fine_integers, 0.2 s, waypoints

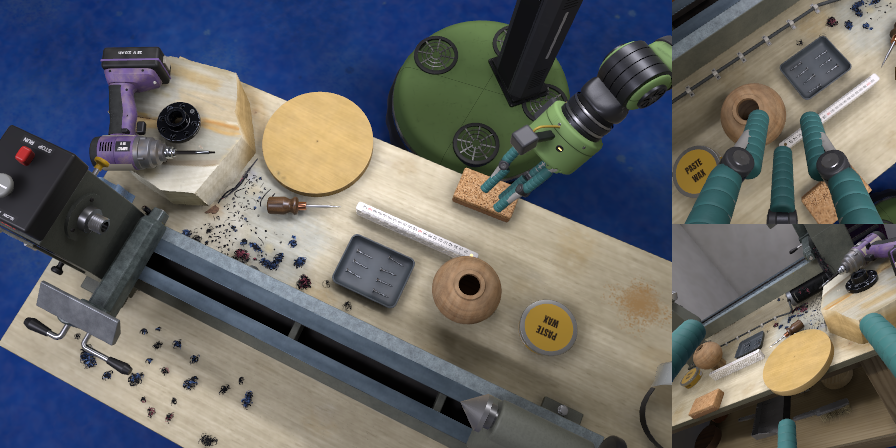R 454 -24 1123, 63 78 -7, 78 -63 -1, 102. L 370 585 1138, 68 17 -71, 47 -85 25, 26. Camera 637 826 1991, -4 -31 -95, -95 32 -6
45449,-2399,112262,-17574,-8280,-16287,10194,37019,58485,113802,27346,8535,11719,2555

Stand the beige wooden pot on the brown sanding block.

45467,-2392,112254,-17571,-8279,-16286,10197,40200,65424,105205,26971,10938,9483,2553
